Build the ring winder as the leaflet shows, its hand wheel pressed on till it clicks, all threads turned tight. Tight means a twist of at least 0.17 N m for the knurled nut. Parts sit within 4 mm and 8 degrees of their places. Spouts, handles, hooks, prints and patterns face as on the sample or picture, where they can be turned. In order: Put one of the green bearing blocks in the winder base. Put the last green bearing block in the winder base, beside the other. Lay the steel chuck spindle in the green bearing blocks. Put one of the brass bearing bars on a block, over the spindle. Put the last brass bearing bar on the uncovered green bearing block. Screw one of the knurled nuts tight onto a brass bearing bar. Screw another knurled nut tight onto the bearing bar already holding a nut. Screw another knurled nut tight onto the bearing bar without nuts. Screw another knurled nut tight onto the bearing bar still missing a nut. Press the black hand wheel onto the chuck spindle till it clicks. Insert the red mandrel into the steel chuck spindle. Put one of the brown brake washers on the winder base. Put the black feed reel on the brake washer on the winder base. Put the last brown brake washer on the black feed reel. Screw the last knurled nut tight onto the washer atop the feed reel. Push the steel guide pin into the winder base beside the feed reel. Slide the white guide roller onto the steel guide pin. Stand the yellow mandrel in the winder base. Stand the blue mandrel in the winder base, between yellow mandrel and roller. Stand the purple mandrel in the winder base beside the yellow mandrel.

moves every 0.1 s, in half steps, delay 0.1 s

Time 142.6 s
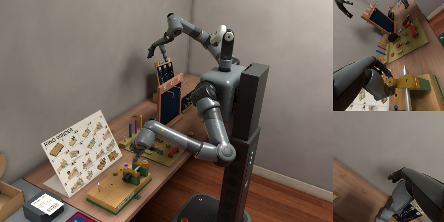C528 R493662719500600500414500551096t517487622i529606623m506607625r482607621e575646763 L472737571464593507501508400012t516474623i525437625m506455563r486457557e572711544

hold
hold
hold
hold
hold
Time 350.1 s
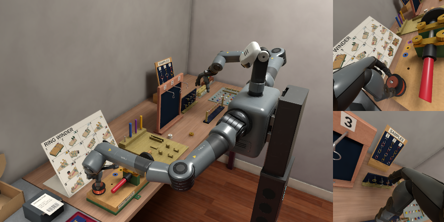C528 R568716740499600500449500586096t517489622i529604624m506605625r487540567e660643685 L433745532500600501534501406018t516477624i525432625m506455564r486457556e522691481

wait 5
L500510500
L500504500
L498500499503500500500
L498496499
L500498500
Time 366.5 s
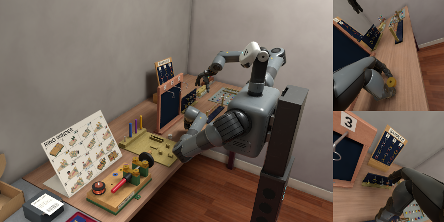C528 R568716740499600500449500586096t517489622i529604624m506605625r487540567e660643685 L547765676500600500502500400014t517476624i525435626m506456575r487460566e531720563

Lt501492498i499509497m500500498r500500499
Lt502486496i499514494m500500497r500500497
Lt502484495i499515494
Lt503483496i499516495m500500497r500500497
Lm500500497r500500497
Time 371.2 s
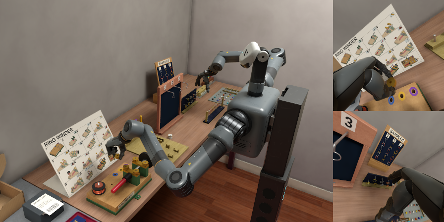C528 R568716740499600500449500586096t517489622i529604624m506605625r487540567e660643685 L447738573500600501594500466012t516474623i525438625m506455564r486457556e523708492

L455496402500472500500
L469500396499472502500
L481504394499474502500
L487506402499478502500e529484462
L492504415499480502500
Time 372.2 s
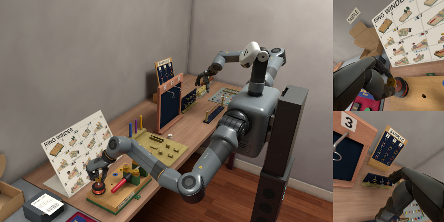C528 R568716739499600500449500586096t517489622i529604624m506605625r487540567e660643686 L434739531500600501600500502012t516474623i525438625m506455564r486457556e532702478

hold
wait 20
L500504500502500501500t505483496i499515495
L500508497
L500510497503500500500
L500510500
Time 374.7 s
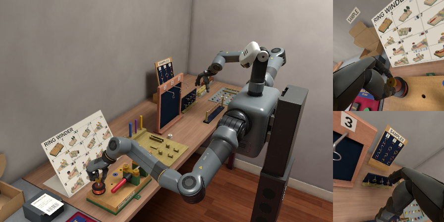C528 R568716740499600500449500586096t517489622i529604624m506605625r487540567e660643685 L434740531500600501600500502012t517474624i525437625m506455564r486457556e533703478

L500512500
L500512500
L500510500
L500510500
L500510500
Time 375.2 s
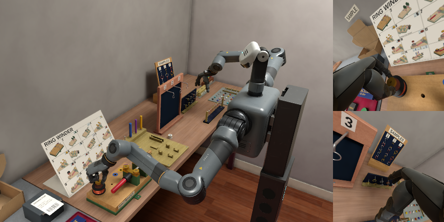C528 R568716739499600500449500586096t517489622i529604624m506605625r487540567e660643685 L434743531500600502600499502012t517474624i525437625m506455564r486457556e533704479

L500500500
hold
hold
hold
hold
hold
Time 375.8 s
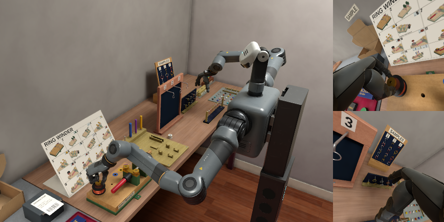C528 R568716739499600500449500586096t517489622i529604624m506605625r487540567e660643685 L434743531500600502600500502012t517474624i525437625m506455564r486457556e533704479

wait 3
Lt503483495
Lt502485496i499514495
Lt501493499i499506498
Lt501500500i500499500
Lt501501500
Lt501502500i500498500
Li500498500
Lt500504500i500496500
hold
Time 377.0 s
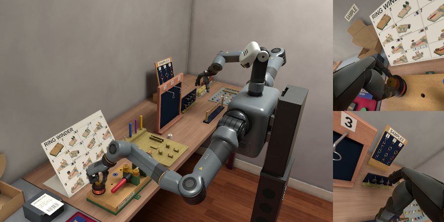C528 R568716739499600500449500586096t517489622i529604624m506605625r487540567e660643685 L434743531500600502600500502016t517477624i525435625m506455564r486457556e533704479

Lt500502500i500497500m500500502r500501502
Lt500499500i500498500m500501505r500501505
Lt500497500m500502507r500502506
L496498502498500503500m500501507r500502506
L490496503496500505500m500500506r500501505
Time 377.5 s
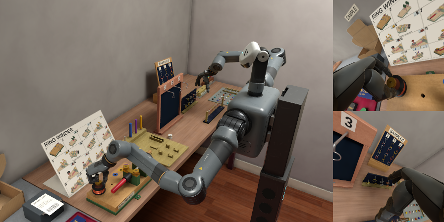C528 R568716739499600500449500586096t517489622i529604624m506605625r487540567e660643685 L434743531500600502600500502019t517479624i526430625m506456568r487459561e533704479

L485496496496500505500
L481498483
L471500482t500494499r500500501
L462500491t501491499
L463500512t502490499
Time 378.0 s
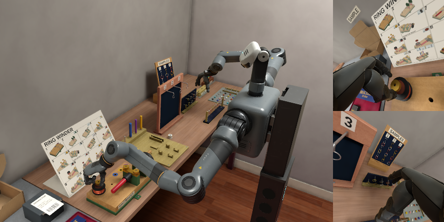C528 R568716739499600500449500586096t517489622i529604624m506605625r487540567e660643685 L430743528498600500600502502024t515483624i526430625m506456574r487460566e532704480

L472500534t504490499
L494500544t505494499
R503502502 L518500542
R503500500 L534500521t503502501
R501498498 L538500497t500504501
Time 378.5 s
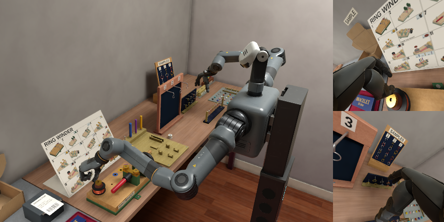C528 R568717740499600500449500586096t517489622i529604624m506605625r487540567e660643685 L426743536498600500600502502011t518471622i526430625m506456574r487460566e527705485

L530500480t498506501
R497498498 L520502467t496508501
L503502460t494507501
L486504459t493503500
L470504470t494497499
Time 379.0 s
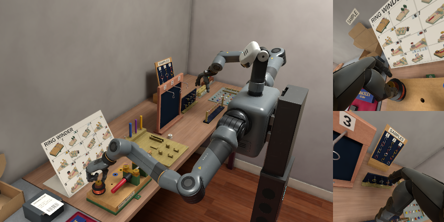C528 R568717740499600500449500586096t517489622i529604624m506605625r487540567e660643686 L432742532497600500600503502022t520482624i526430625m506456574r487460566e532705480

L460502489t497495499
R499502502 L463500515t499494499
R502502504 L475500536t501495500
L495500542
R504500501 L518500542t505499501e498504506
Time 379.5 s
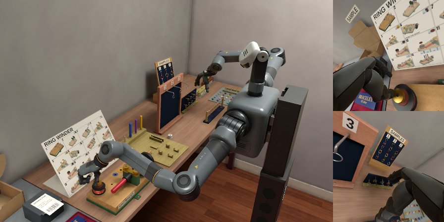C528 R567716739499600500449500586096t517489622i529604624m506605625r487540567e660643686 L424743530498600500600502502016t511476623i526430625m506456574r487460566e528705484

R504500501 L534502524t505503501
L542504502t504507501
R501500498 L536502480t501509501
R500498497 L522502464t499509501
R495498496 L510502467t496507501
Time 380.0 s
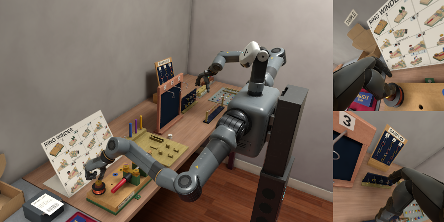C528 R569717740499600500449500586096t517489622i529604624m506605625r487540567e660643685 L431743536497600500600503502014t521473623i526430625m506456574r487460566e530705482

L503502480t495502500
Lt495499500
Lt497497500
R503500502 L499500502t497496500
Lt499495499
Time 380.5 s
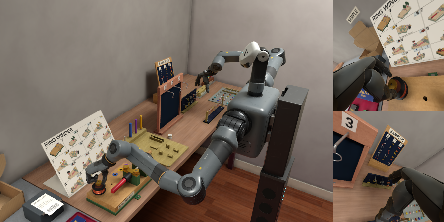C528 R568717739499600500449500586096t517489622i529604624m506605625r487540567e660643686 L432743531497600500600503502022t516482624i526430625m506456574r487460566e533704479

Lt499494499
Lt500494499
Lt500493499
L495500496t501493499
L491498488t501492499
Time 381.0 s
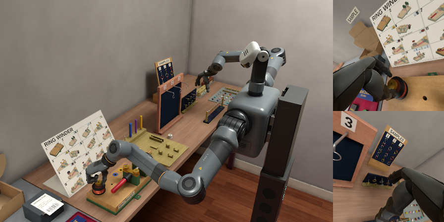C528 R568716740499600500449500586096t517489622i529604624m506605625r487540567e660643686 L433743531498600500600502502021t515480624i526430625m506456574r487460566e533704479

L485498483t502491499
R498500499 L479500484
L473500492t503491499
L472498501t504491499
L473500512
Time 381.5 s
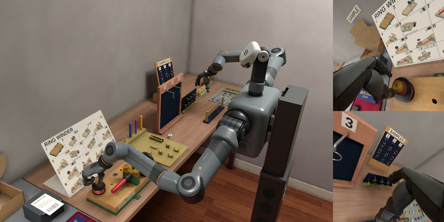C528 R568716739499600500449500586096t517489622i529604624m506605625r487540567e660643686 L429743527498600500600502502017t515476623i526430625m506456574r487460566e531704480

L477500520t503497499
L488500526t502501500
L496500528t500505501
L508500526t499506501
L517500523
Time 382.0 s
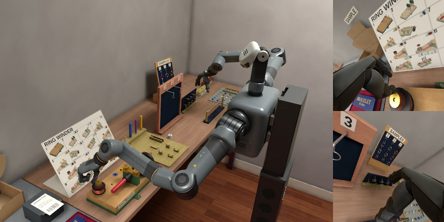C528 R568717740499600500449500586096t517489622i529604624m506605625r487540567e660643685 L424743533498600500600502502012t518472623i526430625m506456574r487460566e526705485

L525502514t499504500
R498500499 L529502502t498505501
L526500492
L522500484t497506501
L517500478t496505500e516490479
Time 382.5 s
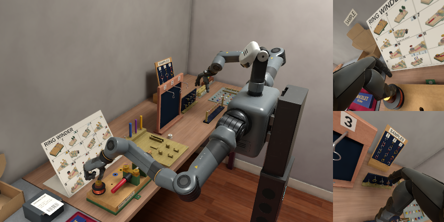C528 R568717740499600500449500586096t517489622i529604624m506605625r487540567e660643686 L430743537497600500600503502015t519475624i526430625m506456574r487460566e529706483

L511500473
L504500472t495501500
L495502474t496498500
R502500501 L487500480t498496500
R502500501 L484500485t500496499
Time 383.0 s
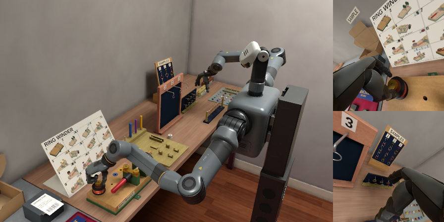C528 R568716739499600500449500586096t517489622i529604624m506605625r487540567e660643686 L432743530497600500600503502022t514481624i526430625m506456574r487460566e533704479

L479498491t501495499
L475498496t502495499
L474500505
R500500500 L473500515t503495500
R502500501 L482500524t504496500
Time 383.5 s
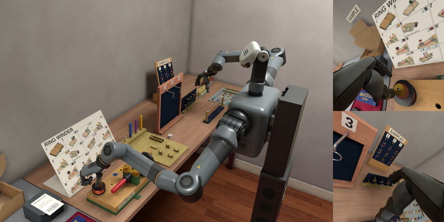C528 R568716739499600500449500586096t517489622i529604624m506605625r487540567e660643686 L426743528498600500600502502019t514478623i526430625m506456574r487460566e530704481

L491502531
L503502532t504500500
R500500500 L515502527t503502500
R498500499 L523500516t501503500
L526500505t499503501
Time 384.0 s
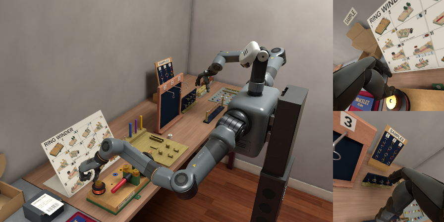C528 R568717740499600500449500586096t517489622i529604624m506605625r487540567e660643685 L425743536497600500600503502014t518474623i526430625m506456574r487460566e527705485

L525500497t498504501
L523500487t497505501
R500498500 L515502497t497506501
R498498499 L505502516t495506501
L511500511t495505500
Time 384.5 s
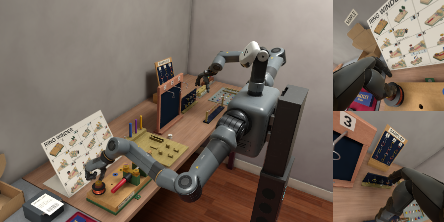C528 R568717740499600500449500586096t517489622i529604624m506605625r487540567e660643686 L431743536497600500600503502016t520475624i526430625m506456574r487460566e530706483

L532500482t499500500e525490471
R503500500 L530500465t501498500
L507498468
L493500480m500500501
hold
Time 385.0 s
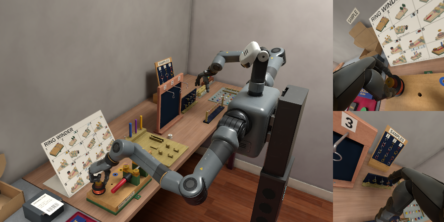C528 R568716739499600500449500586096t517489622i529604624m506605625r487540567e660643686 L435743532497600500600503502018t517478624i526430625m506456574r487460566e534704478

R499502502
hold
L501498498
hold
hold
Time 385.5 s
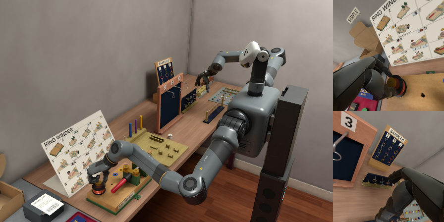C528 R568716739499600500449500586096t517489622i529604624m506605625r487540567e660643686 L434743531497600500600503502018t517477624i526430625m506456575r487460566e534704478

L498500499
hold
hold
hold
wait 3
L494500501
